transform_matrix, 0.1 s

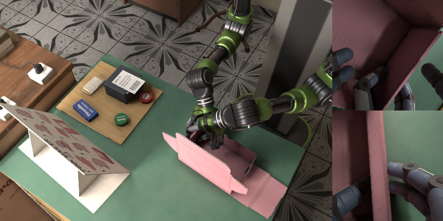R 514 -104 821, 50 0 -87, 0 -100 1, 4, tips 0 -15 143, 12 6 144, -12 6 144. L 545 -57 887, 17 -21 -96, 48 -84 27, 80, tips 0 49 146, 12 -48 147, -12 -47 147. Base. Camera 1061 255 1989, -41 -37 -83, -63 78 -4
right matrix: 0.865 0.004 0.501 0.514 0.007 -1.000 -0.004 -0.104 0.501 0.007 -0.865 0.821; gripper: 0.004; thumb: 0.000 -0.015 0.143; index: 0.012 0.006 0.144; middle: -0.012 0.006 0.144
left matrix: 0.862 0.476 0.174 0.545 0.505 -0.837 -0.212 -0.057 0.045 0.271 -0.962 0.887; gripper: 0.080; thumb: 0.000 0.049 0.146; index: 0.012 -0.048 0.147; middle: -0.012 -0.047 0.147
base: 0.000 0.000 0.000

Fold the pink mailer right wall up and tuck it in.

right matrix: 0.865 0.004 0.502 0.515 0.006 -1.000 -0.003 -0.107 0.502 0.006 -0.865 0.822; gripper: 0.000; thumb: 0.000 -0.003 0.137; index: 0.012 -0.004 0.140; middle: -0.012 -0.004 0.140
left matrix: 0.862 0.476 0.174 0.545 0.505 -0.837 -0.212 -0.057 0.044 0.271 -0.962 0.887; thumb: 0.000 0.050 0.146; middle: -0.012 -0.048 0.147
